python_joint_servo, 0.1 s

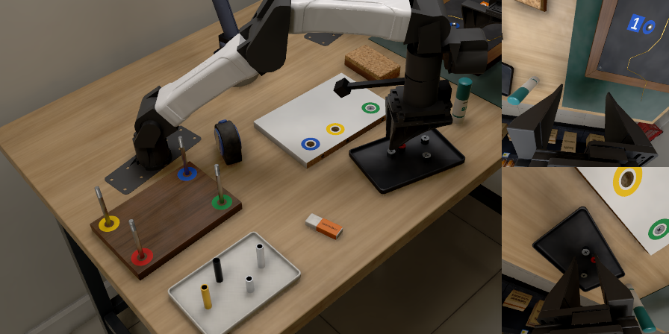R joints 38 54 43 82 89 -5, 412 -23 48, 2 3 -100, -69 72 1, 30. L joints 1 22 76 79 91 -5, 399 297 126, 5 1 -100, 10 99 1, 75. Camera 835 -793 826, -52 50 -70, 74 67 -7
right.servo_j([0.671, 0.936, 0.745, 1.424, 1.555, -0.092])
right.gripper.move(0.030)
left.servo_j([0.024, 0.390, 1.329, 1.376, 1.580, -0.081])
left.gripper.move(0.075)

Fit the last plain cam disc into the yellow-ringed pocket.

right.servo_j([0.671, 0.936, 0.749, 1.424, 1.555, -0.091])
